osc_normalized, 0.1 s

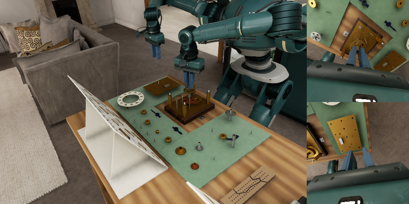R 389 -284 169, -1 0 -100, 0 -100 0, 28. L 439 26 146, 0 0 -100, 35 -94 0, 11. Base. Camera 976 634 621, -42 -72 -56, -82 56 -10

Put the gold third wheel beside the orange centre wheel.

[0.000, 0.000, 0.000, 0.000, 0.000, 0.000, 0.49, -0.002, 0.002, -0.003, 0.000, 0.000, 0.000, 1.00, 0.000, 0.000, 0.000]
